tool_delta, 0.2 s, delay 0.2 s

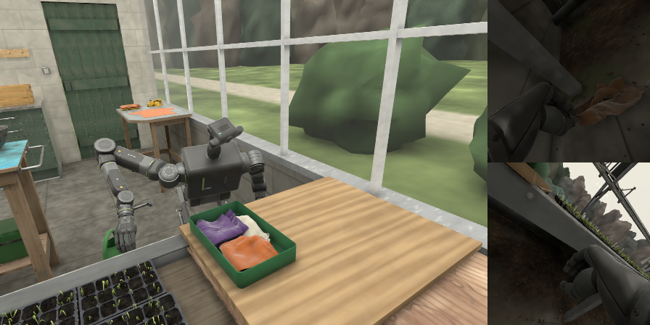R -472 722 954, 12 92 -38, 28 -40 -87, 19, tips 15 30 124, 21 64 126, 4 63 125, -12 64 122, -28 66 110. L 157 1186 1355, 4 100 -3, -76 5 65, 0, tips 15 -34 124, 22 -48 125, 4 -46 125, -12 -47 122, -28 -49 109. Base. Camera 1379, -1 36 93, 100 4 0

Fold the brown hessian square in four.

R500500500500500500501t500500500i500500500m500501500r500500500l500500500 L502498460503500501500t502484494i498510495m500503498r500499500l500499500 B500500500
